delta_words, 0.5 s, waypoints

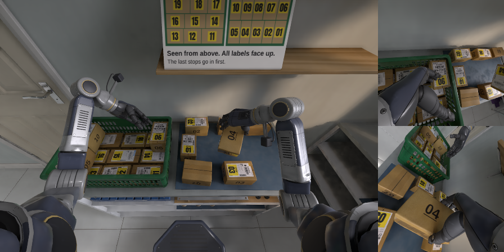R 197 484 382, 13 95 27, -94 3 35, 88, tips 15 -3 125, 21 100 126, 4 98 125, -12 98 122, -28 95 107. L -194 462 398, 67 60 -43, 2 -60 -80, 96, tips 15 9 124, 21 -101 126, 4 -103 126, -13 -104 122, -28 -102 103. Base. Head 0 50. Camera 749, 0 77 64, 100 0 0

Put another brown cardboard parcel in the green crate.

R left 117 up 43 away 26 tipaway 7 cw 6 tipright 3 close 15t500532500i499486503m501484500r500493501l500500499 L right 63 up 2 away 39 tipnear 16 ccw 3 tipright 14 close 1t500500501i500498500m500500500r500500500l500500500 B500500500
